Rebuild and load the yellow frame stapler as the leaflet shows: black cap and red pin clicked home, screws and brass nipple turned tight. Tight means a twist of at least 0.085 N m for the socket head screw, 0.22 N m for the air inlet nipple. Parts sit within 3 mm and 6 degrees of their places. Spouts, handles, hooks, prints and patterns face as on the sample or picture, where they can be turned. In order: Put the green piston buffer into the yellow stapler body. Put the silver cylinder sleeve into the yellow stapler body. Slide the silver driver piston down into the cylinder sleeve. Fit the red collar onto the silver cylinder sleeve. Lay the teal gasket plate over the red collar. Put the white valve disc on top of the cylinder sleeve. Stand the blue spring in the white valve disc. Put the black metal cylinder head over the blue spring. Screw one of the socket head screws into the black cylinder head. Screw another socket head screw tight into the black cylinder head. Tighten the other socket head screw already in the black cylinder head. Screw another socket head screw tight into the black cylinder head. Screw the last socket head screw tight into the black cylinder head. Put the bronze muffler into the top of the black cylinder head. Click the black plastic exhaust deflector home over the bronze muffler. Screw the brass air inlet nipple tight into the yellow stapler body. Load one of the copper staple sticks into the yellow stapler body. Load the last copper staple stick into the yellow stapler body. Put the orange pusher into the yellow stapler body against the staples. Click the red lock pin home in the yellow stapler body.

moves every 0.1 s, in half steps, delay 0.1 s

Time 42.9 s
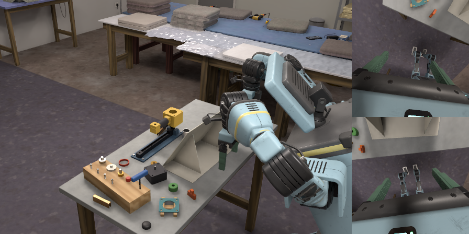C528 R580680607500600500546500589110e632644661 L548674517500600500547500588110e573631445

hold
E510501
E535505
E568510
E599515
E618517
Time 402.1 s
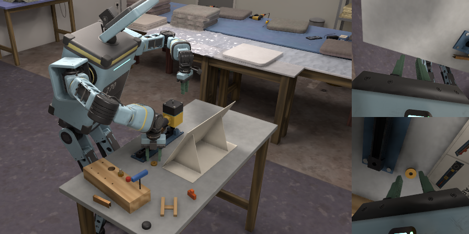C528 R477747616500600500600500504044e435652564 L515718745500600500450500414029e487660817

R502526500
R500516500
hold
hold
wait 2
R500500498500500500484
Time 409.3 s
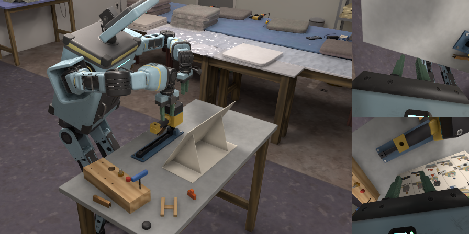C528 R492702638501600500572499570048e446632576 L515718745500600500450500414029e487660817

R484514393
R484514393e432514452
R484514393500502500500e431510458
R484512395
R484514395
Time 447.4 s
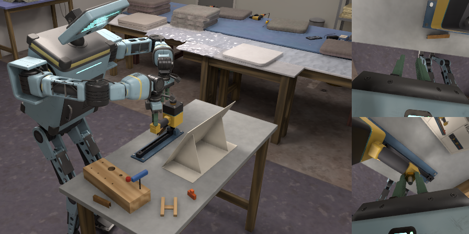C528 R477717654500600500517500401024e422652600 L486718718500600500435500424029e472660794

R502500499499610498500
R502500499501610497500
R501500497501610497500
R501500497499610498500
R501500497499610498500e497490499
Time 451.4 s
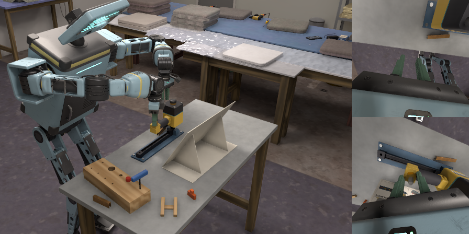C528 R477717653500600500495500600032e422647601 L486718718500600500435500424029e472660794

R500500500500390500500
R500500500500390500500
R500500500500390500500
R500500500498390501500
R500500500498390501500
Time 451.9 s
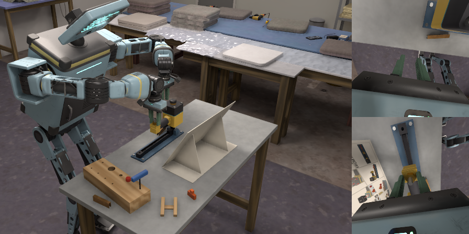C528 R477717653501600500412501547032e422650600 L486718718500600500435500424029e472660794

R501500502501390502500e501500502
R500500500501392502500
R500498500500390500500
R500500500500390500500
R500500500498390501500
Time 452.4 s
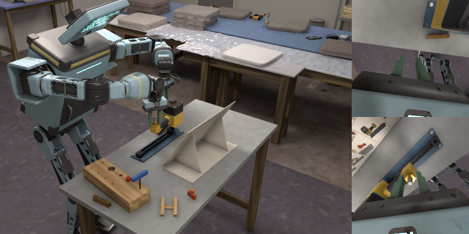C528 R477717653501600500415501448032e422651600 L486718718500600500435500424029e472660794

R500500500498390501500
R500500500501390502500
R500502500501392502500
R500500500500390500500
R500500500500390500500
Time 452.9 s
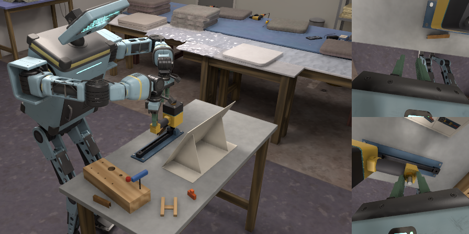C528 R477717653500600500500500400032e422653600 L486718718500600500435500424029e472660794

R500500500498398501500
R500500500498436501500
hold
hold
R500500500500500500500
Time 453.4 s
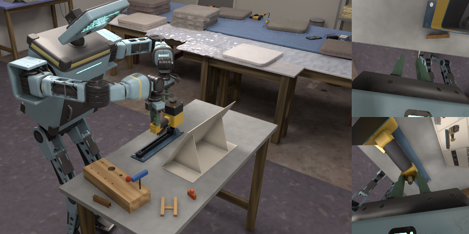C528 R477717653500600500556499417032e422653600 L486718718500600500435500424029e472660794

hold
R500500500500508500468
R500500500500546500500e497492499
R500500500500588500500
R500500500500606500500
R501500497499610498500
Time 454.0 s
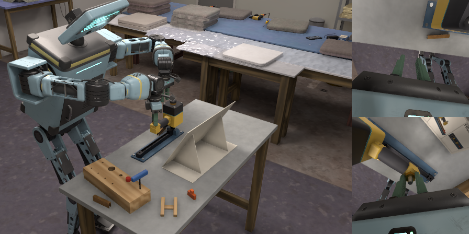C528 R477717654500600500516500401025e422652600 L486718718500600500435500424029e472660794

R501500497499610498500
R501500497499612498500
R501500497499610498500
R501500497499610498500
R501500497499610498500e500488500
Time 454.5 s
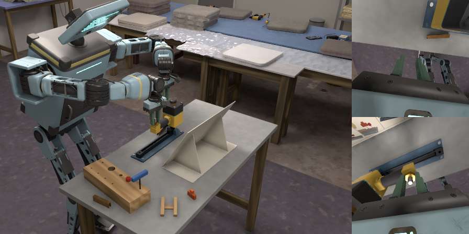C528 R477717654500600500424500436024e422652600 L486718718500600500435500424029e472660794

R500500496499612498500
R500500496499610498500
R498500496499610498500
R498498496497610499500
R498498496497610499500
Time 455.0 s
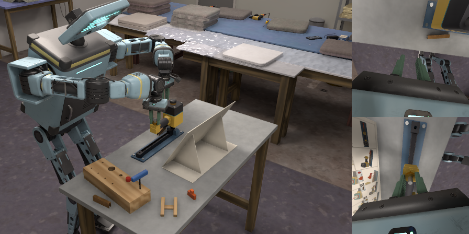C528 R477717654500600501406500533024e422650600 L486718718500600500435500424029e472660794

R498498496499610498500
R498498496499612498500
R498498496497612499500e499484503
R497498499497612499500
R500498500499610498500
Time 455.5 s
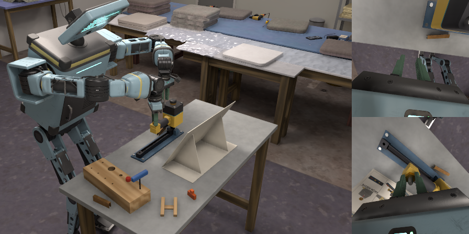C528 R477717653500600500481500598023e422648601 L486718718500600500435500424029e472660794

R501498497499610498500
R501498497500614500500
R501498497500616500500
R501498497499616498500
R499498498499606498500
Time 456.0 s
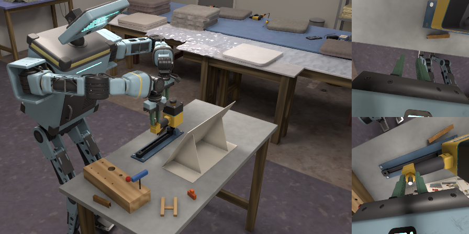C528 R477717654500600500574500567024e422646601 L486718718500600500435500424029e472660794

R499500498500566500500
hold
R499500498498508501500
hold
hold
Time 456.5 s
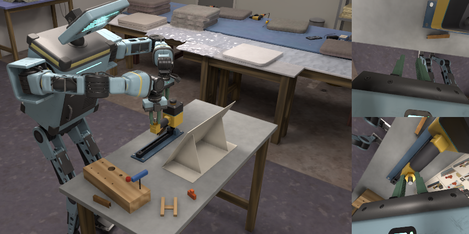C528 R477717654501600500594499535024e422645601 L486718718500600500435500424029e472660794

R499500498500506500510
R499500498500506500508
hold
hold
hold
hold
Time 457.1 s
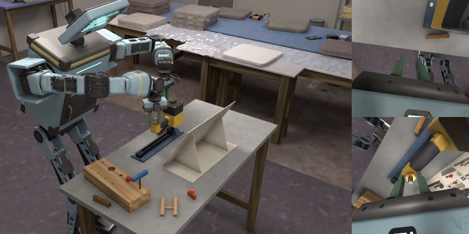C528 R477717653501600500594499533032e422645601 L486718718500600500435500424029e472660794

R501498502
R501488502e499486503
R500476500
R498462501
R497452499500498500500
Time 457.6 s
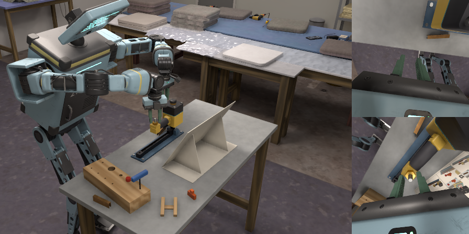C528 R477714653501600500595499532032e421643602 L486718718500600500435500424029e472660794

R498456490497494499500
R494472476492492497500
R488494455488488492500
R481514434487486490500
R476536417487486490500
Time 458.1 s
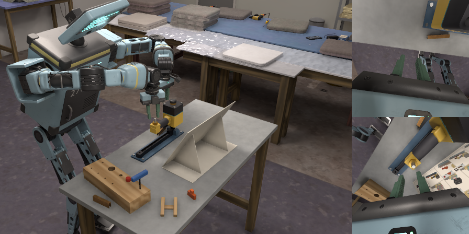C528 R475707646505600493592498540032e419636598 L486718718500600500435500424029e472660794

R475546409486484488500
R473552405485484489500
R471552406485484489500
R472550408486484488500e460504447
R474548413486484488500
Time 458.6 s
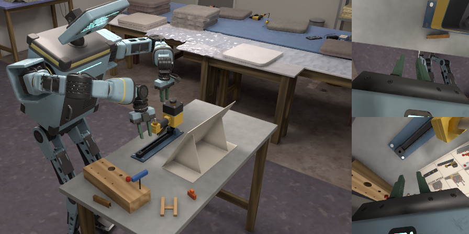C528 R468720621518597482584494553032e409637581 L486718718500600500435500424029e472660794

R477540425487486490500
R481532441491490493500
R487522460494494496500
R492514475495496498500
R498506490
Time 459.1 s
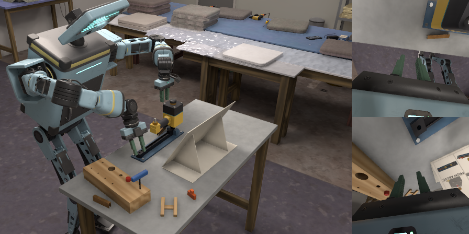C528 R463729605527593476578493562032e400640571 L486718718500600500435500424029e472660794

hold
R500500500
hold
hold
B494495500
B485487501
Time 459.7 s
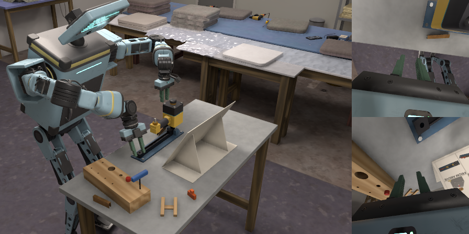C528 R463729604527593476578494563032e399640570 L486718718500600500435500424029e472660794

B475479501
B469474501
B466471501
B467472502
B473477502
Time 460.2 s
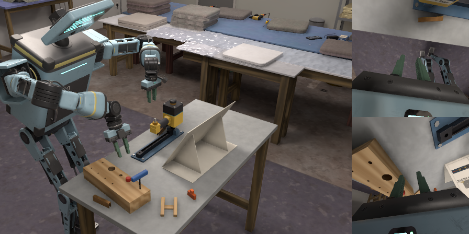C528 R443729601527593476578494563032e383640567 L466718715500600500436500424029e454660791

B482485501
B492494500
hold
hold
hold
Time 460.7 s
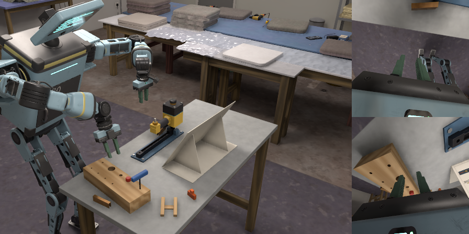C528 R435729600527593476577494563032e372640565 L458718714500600500436500423029e443660790

hold
hold
hold
hold
R500490496497498499492
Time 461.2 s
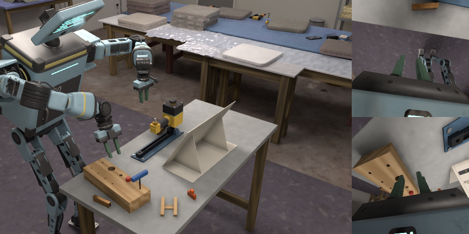C528 R435729600527593476577494563032e372640566 L458718714500600500436500423029e443660790

R498478490494494496500
R493476473491490495500
R486482452490488491500
R478492425487486490500
R471502408485484489500e422514443
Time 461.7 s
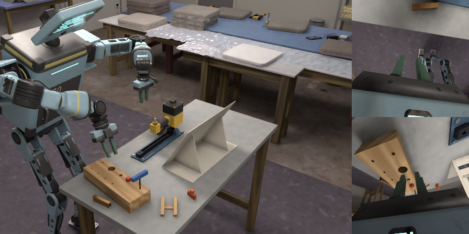C528 R433725592534590472572494569024e367637562 L458718714500600500436500423029e443660790

R467510399484482487500e407540437
R468516396484482487500e400550442
R469518398484484487500e395554450
R471516404486484486500e400544463
R473526418487486490500e417544476
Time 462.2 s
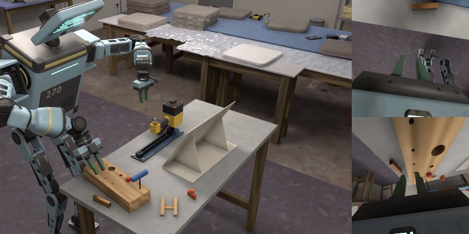C528 R425728565550580466559497581024e343647547 L458718714500600500436500423029e443660790

R478534436491488493500e438542487
R486542456493492494500
R492548475
R498538490497498499500e496532500
R501524497e496528500
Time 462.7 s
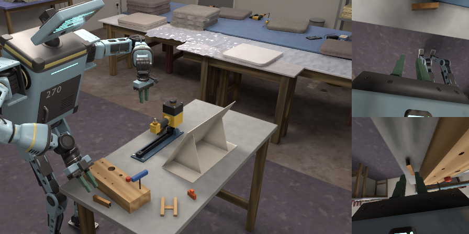C528 R421738552557575465552500585024e329657544 L458718714500600500436500423029e443660790

R498512501
hold
hold
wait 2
R507514497
R514526496500498500500
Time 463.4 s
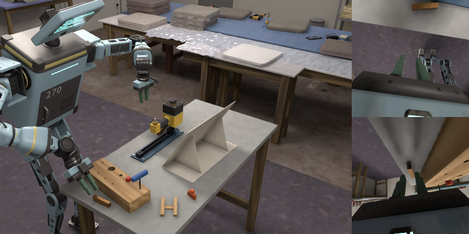C528 R421740552557574465552500585024e328660544 L458718714500600500436500423029e443661790

R510530498
R504524498500498500500
R498516501
hold
R500500500
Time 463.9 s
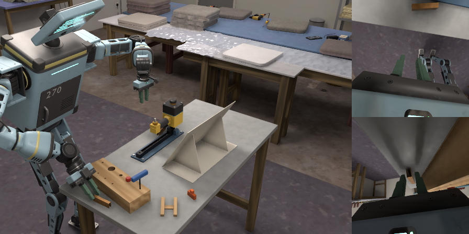C528 R423746551557575466551500586024e331664544 L458718714500600500436500423029e443661790

hold
hold
hold
R500500500500500500484
hold
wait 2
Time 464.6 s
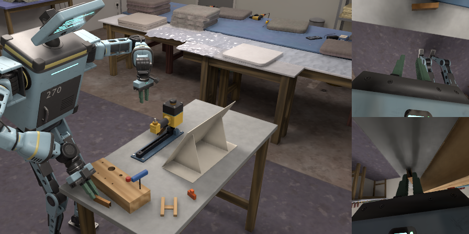C528 R423746551557575466551500586012e331664544 L458718714500600500436500423029e443661790

R500494500
R500484500500500500497
R500460500500492500497e485472495
R502432504500478500504
R503416507500468500500e454458493
R506416515502464499500
